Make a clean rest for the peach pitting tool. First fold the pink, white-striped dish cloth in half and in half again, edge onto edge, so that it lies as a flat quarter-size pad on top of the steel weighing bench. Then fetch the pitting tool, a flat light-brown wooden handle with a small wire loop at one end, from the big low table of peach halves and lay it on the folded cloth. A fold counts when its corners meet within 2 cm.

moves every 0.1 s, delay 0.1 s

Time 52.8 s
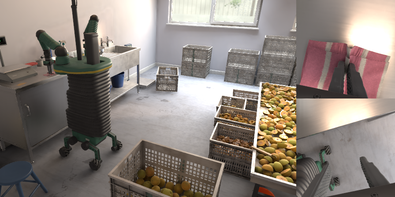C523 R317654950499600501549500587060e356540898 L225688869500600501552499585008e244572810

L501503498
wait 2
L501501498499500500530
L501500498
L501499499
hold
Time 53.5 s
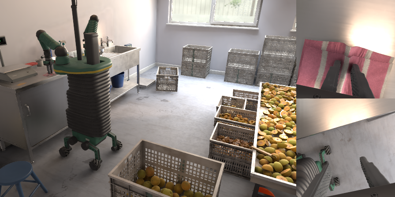C523 R317654950499600501549500587060e356540898 L225688869499600500552500585037e244572810

hold
hold
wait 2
L500494498
L500490498500501499508
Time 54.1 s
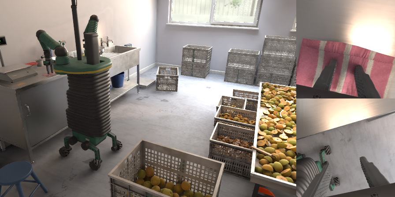C523 R317654950499600501549500587060e356540898 L225687869500600500552500585038e244571810

L501492499
L501496500
L500502500
L500506499
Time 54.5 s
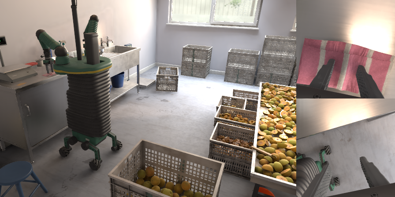C523 R317654950499600501549500587060e356540898 L225686869500600500553500585046e244571809

L500505499
hold
L501499499
hold
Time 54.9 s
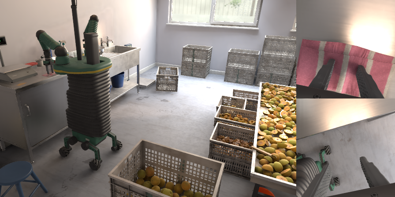C523 R317654950499600501549500587060e356540898 L225688870500600500553500585046e244572810

hold
L500500499
L500501499
L500502499
hold
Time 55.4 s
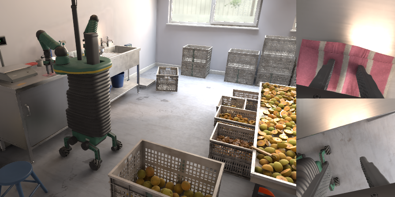C523 R317654950499600501549500587060e356540898 L225688870500600500553500585046e244572810

hold
hold
L501502498
L501503498500500500494
hold
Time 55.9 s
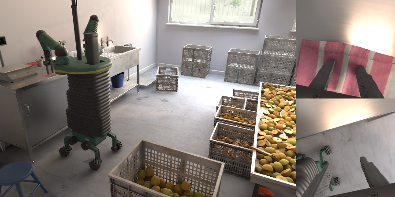C523 R317654950499600501549500587060e356540898 L225688870500600500553500585044e244572810

L500502498
hold
L500502498500500500496
hold
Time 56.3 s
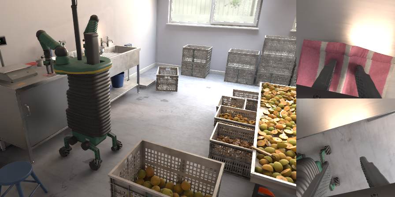C523 R317654950499600501549500587060e356540898 L225688870500600500553500585037e244572810

L501503498500500500495
hold
L501502498500500500495
hold
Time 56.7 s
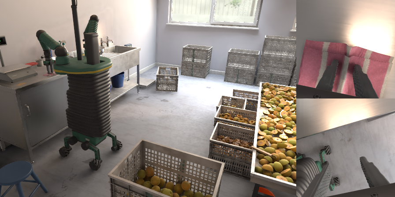C523 R317654950499600501549500587060e356540898 L225688870499600501553500585028e244572810

L501503498499500499495
hold
L501503498500500500495
hold
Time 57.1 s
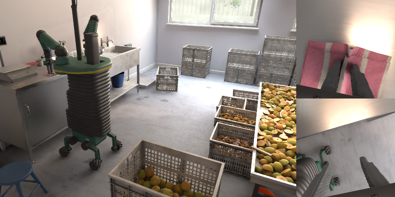C523 R317654950499600501549500587060e356540898 L225688870500600500553500585019e244572810

L500502497500500500495
hold
L500502497500500499496
L501503497
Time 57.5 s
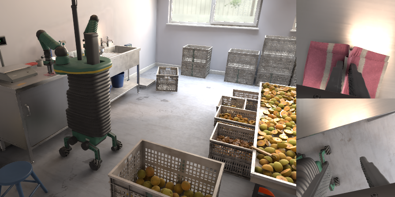C523 R317654950499600501549500587060e356540898 L225688870500600501553499585011e244572810

L501503498499499500496
hold
L501502498500500499495
L501502498500500499495
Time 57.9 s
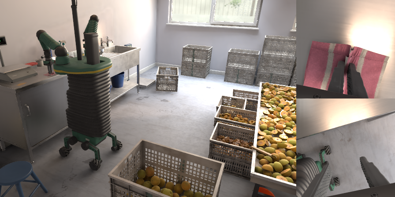C523 R317654950499600501549500587060e356540898 L225688870500600500552500585008e244572810

L500503497
hold
hold
L500499499500500500500
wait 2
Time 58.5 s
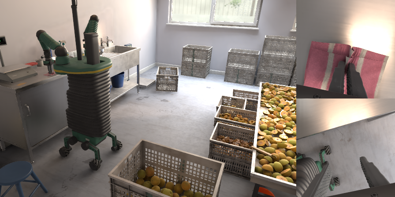C523 R317654950499600501549500587060e356540898 L225688870500600500552500585006e244572810

hold
hold
L500499499
hold
hold
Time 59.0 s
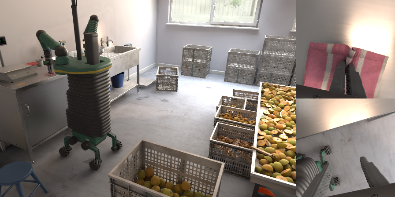C523 R317654950499600501549500587060e356540898 L225688870500600500552500585006e244572810

L501499498
L501499498500500500510
hold
L500499499
hold
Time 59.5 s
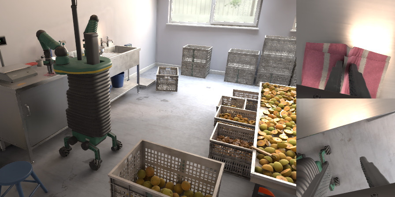C523 R317654950499600501549500587060e356540898 L225688870500600500552500585016e244572810

hold
L501499498
L501499497
hold
hold
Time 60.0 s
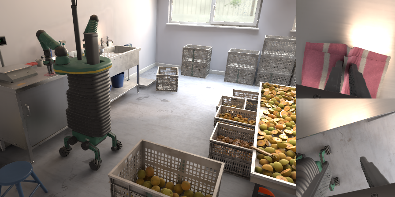C523 R317654950499600501549500587060e356540898 L225688870500600500552500585016e244572810

L501498499500500500492
L501498499500500500492
L501499499500500500495
L501499499500500500495
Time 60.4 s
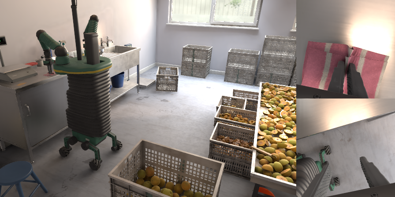C523 R317654950499600501549500587060e356540898 L225688870500600500552500585009e245572810

hold
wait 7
L500498499
hold
hold
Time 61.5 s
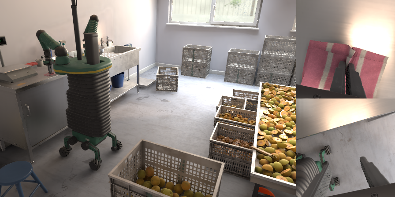C523 R317654950499600501549500587060e356540898 L226687870500600500552500585005e245572810

L501498499
L501498499501500500490
hold
L500499499500500500500
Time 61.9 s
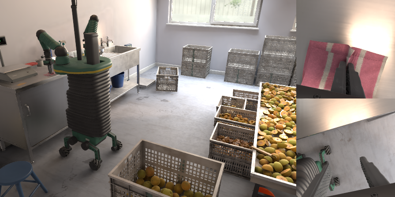C523 R317654950499600501549500587060e356540898 L226687870500600501552499585004e245571810

hold
hold
L500494498
L501488498
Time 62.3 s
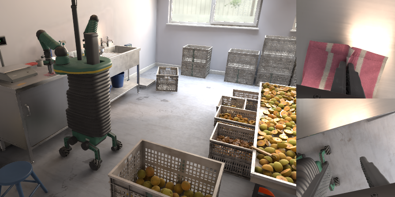C523 R317654950499600501549500587060e356540898 L225687870500600500552500585004e245571810

L502477498500499500500
L502467498500498500500
L503462498500496500500
L503463498500496500500
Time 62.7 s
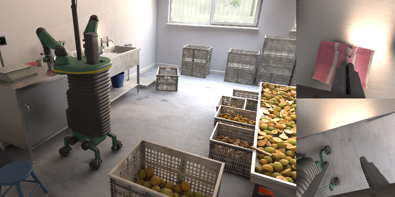C523 R317654950499600500549500587060e356540898 L226675870500600501550500587004e248564807

L503469497500496500500
L503476497
L502487498499498500500
hold
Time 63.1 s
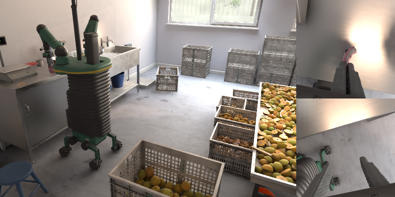C523 R317654950499600501549500587060e356540898 L227665869499600500546500589004e251558805

L500499499
hold
hold
hold
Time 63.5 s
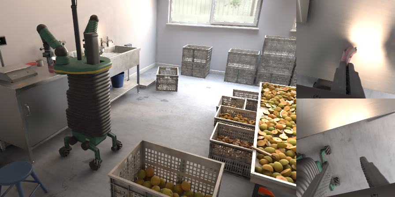C523 R317654950499600501549500587060e356540898 L227665869499600500546501589004e251558805

hold
hold
hold
hold
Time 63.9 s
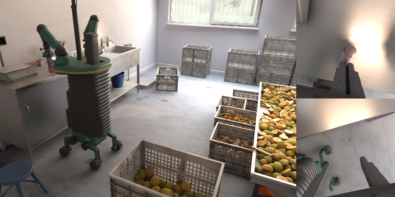C523 R317654950499600501549500587060e356540898 L227665869499600500546501589004e251558805

hold
hold
hold
hold
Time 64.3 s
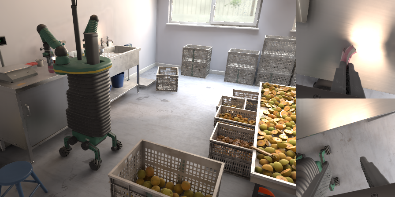C523 R317654950499600501549500587060e356540898 L227665869499600500546501589004e251558805

hold
hold
hold
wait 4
L499498497508500496500
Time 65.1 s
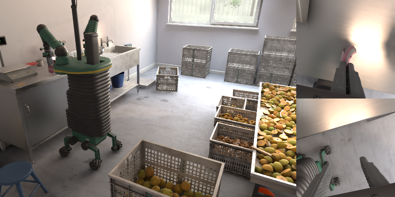C523 R317654950499600501549500587060e356540898 L227665869499600500546501589004e251558805

L498498496515500492500
L497497494517500491500e479501462
L498498493517500491500
L498498493517500491500
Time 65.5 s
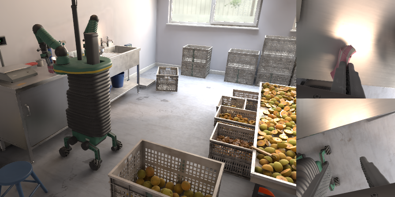C523 R317654950499600500549500587060e356540898 L226665868511597521544476586004e243558790

L498499493517500491500
L497499492517500492500
L496500491517500492500
L496500490517500491500
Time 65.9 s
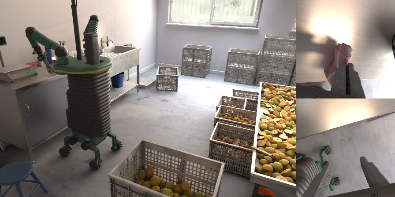C523 R317654950499600500549500587060e356540898 L224665865522587544540451577004e235564773

L495502488517500491500
L492509481515500493500
L488518474512500494500
L487524471509500496500
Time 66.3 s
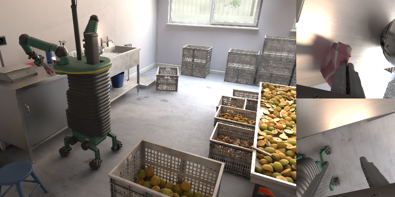C523 R317654950499600500549500587060e356540898 L220669857531573561534432565004e229580755

L487526470505500497500
L487526470502500499500
L487525471
L486522469e502521484
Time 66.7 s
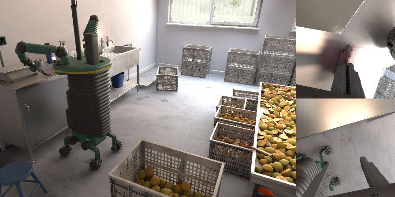C523 R317654950499600501549500587060e356540898 L214681845533569564532428561004e228592745

L487518470
L492510480
hold
hold
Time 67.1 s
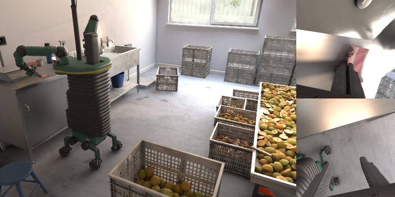C523 R317653950499600501549500587060e356540898 L210686837533569564532428561004e229597741

hold
R514502501500508500500 L500497499499499500513
R527505503501516500500 L500496498499499500517
R534506505502519501500 L499493495498500501500
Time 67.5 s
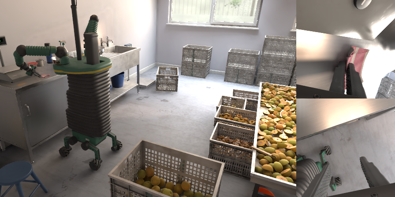C523 R323655951500600501559499581060e357540897 L210685837533569564531428562017e229596741

R534507505502519501500 L495492488495500503507
R533506504501519500500 L494484488491500504500
R534506504501520500500 L496477489488500506500
R534506504501520500500 L501469491486500507500
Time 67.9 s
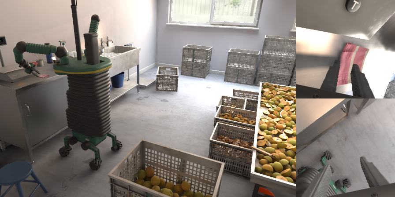C523 R337658953499600503579499561060e361540895 L208679833528578555536438570024e231584744

R535507505502519500500 L507462491484500508500
R535507504502519500500 L510459490483500508500
R534506502501519500500 L511458487484500508500
R533506500501519500500 L514458482485501507500
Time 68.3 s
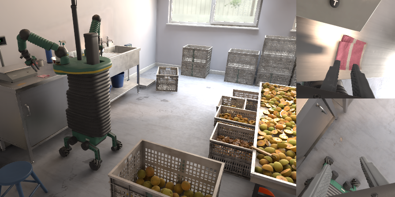C523 R351662954500600505593498536060e364540895 L211663828517592535542461582024e241558753

R533506499502519500503 L517458477486501505500
R533505497502519500500e509502499 L520459472488500505500e541462505
R533505495501519499508e509502499 L521460468489500505500
R533505494501519499500 L522461467489501505500
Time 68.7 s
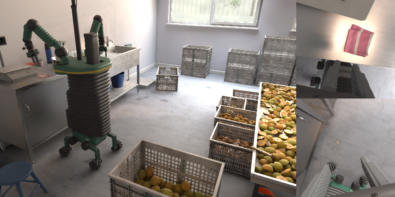C523 R365665954502600507600497508069e368541895 L219646817508598517544481588024e260540756

R532505493502519500506 L522462468490501504500
R529505493502517500500 L521465470490500503500
R526504492501515500500 L519467472491500503500
R526504491501515500506 L514475479493500502500
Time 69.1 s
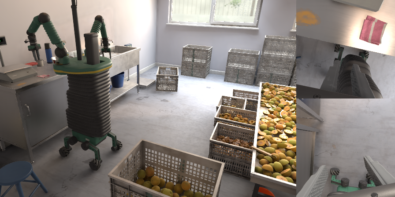C523 R378668951504600508598498482075e370541894 L227631805500600503545497589024e286529765

R529504489501517500500 L508487490
R530504487501519500506 L503496497
R530504486502519500500
R531504485502519499507
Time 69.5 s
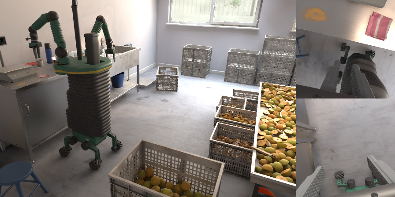C523 R391671946505600508590499456087e374542893 L229628803500600500545500589024e293528772

R532504485501519500500
R532505486501519500506
R532505487501519500500
R526504489501515500500
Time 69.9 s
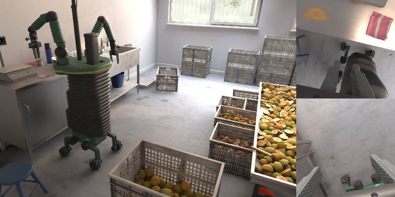C523 R404673940508599508574500433100e378543892 L229628802500600500545500589024e293528771

R514501493501508500500
hold
R499498499500500499500
hold
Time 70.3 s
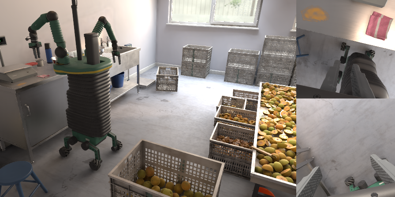C523 R408674939508599508569500427100e379543892 L229628802500600500545500589024e293528771

hold
hold
B497497497
B494494493
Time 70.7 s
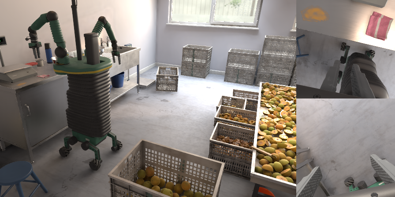C523 R408674938509599508569500427100e379543892 L229629803500600500545500589024e293528772

L502498499 B491491489
B488488486
B485484482
B482481478
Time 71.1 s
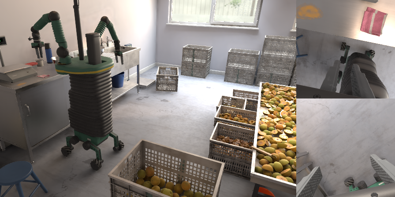C523 R421674937509599508565500424100e390544893 L236629809501600500549500587024e299528776

B479479475
B476476472
B473473468
B470471465
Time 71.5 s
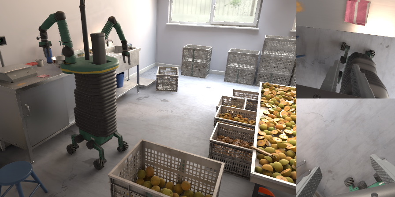C523 R447674934510599507559500419100e412544892 L251629822501600500557500582024e311528783

B467469462
B465466459
B463463456
B460461454
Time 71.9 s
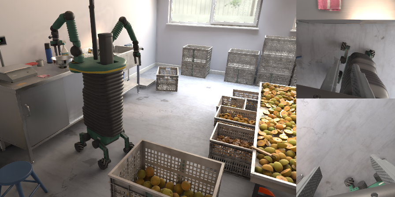C523 R483674924511599506548500412100e443544887 L275629838500600500567500575024e329528792

B458460452
B456458449
B454457447
B452455445
